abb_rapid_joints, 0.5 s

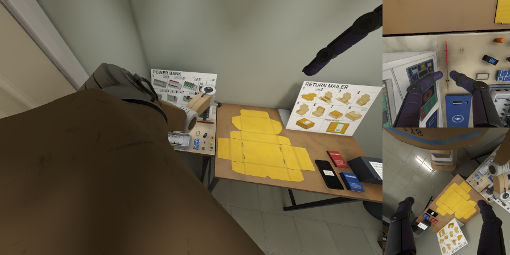R joints 162 -20 -132 58 15 95 156, 278 58 600, 0 0 -100, 0 100 0, 126, tips 0 -74 146, 0 74 147. L joints 31 15 22 58 26 -92 -1, 411 512 52, 0 0 -100, -62 -78 0, 13, tips 0 15 146, 0 -15 147. Torso joints 674. Base. Head 60 52. Camera 53 68 684, 30 53 -80, 87 -50 0
T_ROB_R: MoveAbsJ [161.7,-19.8,-131.6,58.0,14.5,95.3,155.8], vmax, fine, tool0;
T_ROB_R: g_MoveTo 126.1;
T_ROB_R: Set_thumb [0.0,-74.4,146.1];
T_ROB_R: Set_index [0.0,73.7,146.7];
T_ROB_L: MoveAbsJ [31.1,15.0,21.8,57.5,26.2,-91.8,-0.9], vmax, fine, tool0;
T_ROB_L: g_MoveTo 12.7;
T_ROB_L: Set_thumb [0.0,14.8,145.6];
T_ROB_L: Set_index [0.0,-14.5,146.7];
Set_torso [674.2];
Set_base [0.0,0.0,0.0];
Set_head [60.0,52.5];

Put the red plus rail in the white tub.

T_ROB_R: Set_index [0.0,73.6,146.8];
T_ROB_L: MoveAbsJ [30.7,14.8,21.7,58.2,26.4,-92.1,-0.9], vmax, fine, tool0;
T_ROB_L: g_MoveTo 13.1;
T_ROB_L: Set_thumb [0.0,15.7,145.7];
T_ROB_L: Set_index [0.0,-14.8,146.7];
Set_base [0.1,0.2,0.0];
